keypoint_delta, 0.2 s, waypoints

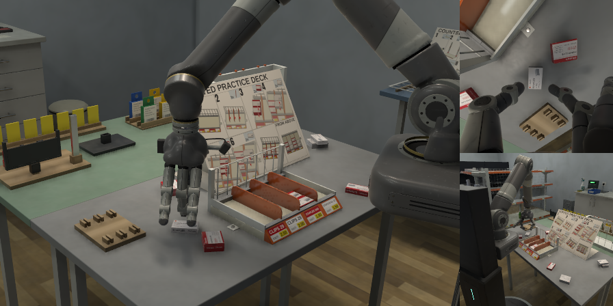R -85 602 1181, 1 100 -3, -8 -3 -100, 47, tips 0 -36 176, 30 125 157, 0 34 178, -30 123 158. Base. Camera 680, 1 37 93, 100 -3 0

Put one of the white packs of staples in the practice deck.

R501512501498500504498500495t500499500i500500500m500500499r500501499 B501500500
